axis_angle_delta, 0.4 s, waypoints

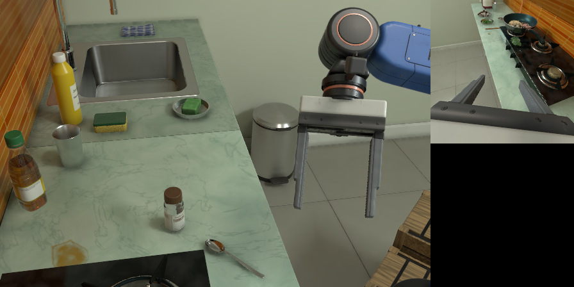R 575 -231 265, 66 36 -66, 42 -91 -7, 94. Camera 1076 -54 725, -64 -52 -57, -64 77 0

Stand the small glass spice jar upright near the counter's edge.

position: -0.6 -11.9 -5.2; rotation: -0.04 0.27 -0.96 26.1
